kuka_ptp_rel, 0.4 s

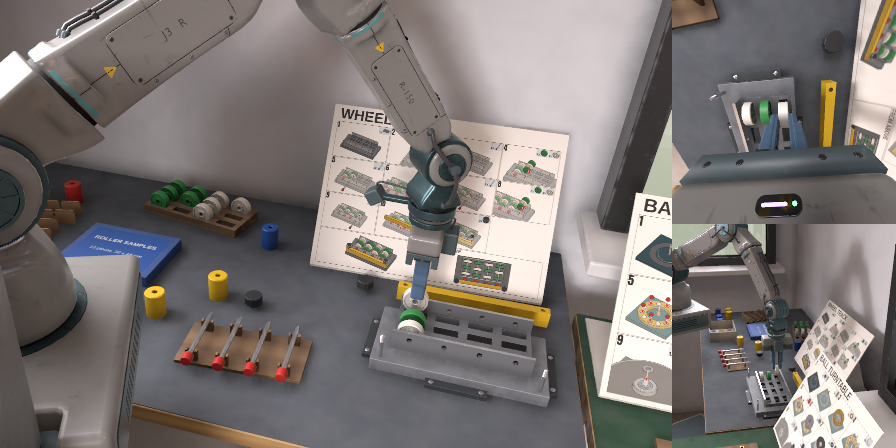R joints 65 53 -11 91 15 36 -148, 229 -535 84, 0 0 -100, 91 -42 0, 13. Torso joints 600. Base. Camera -526 -218 648, 85 -20 -50, -19 -98 7

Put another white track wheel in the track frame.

PTP_REL {A1 0.75, A2 0.97, A3 0.51, A4 -0.94, A5 0.14, A6 0.18, A7 -0.42}
GRIP(6.1)
